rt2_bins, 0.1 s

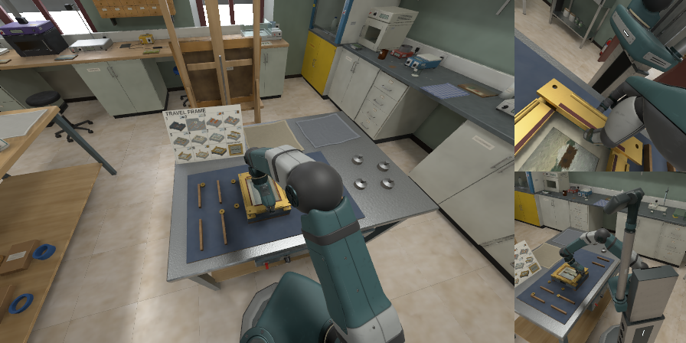R 316 380 104, 10 -5 -99, -64 -77 -2, 20, tips 15 22 125, 15 68 126, 7 45 62. Base. Head 36 51. Camera 2 218 776, 51 37 -78, 59 -81 0

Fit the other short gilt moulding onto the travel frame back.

0 128 128 127 130 126 127 243 128 128 128 128 128 128 128 128 128 128 128 128 128 128
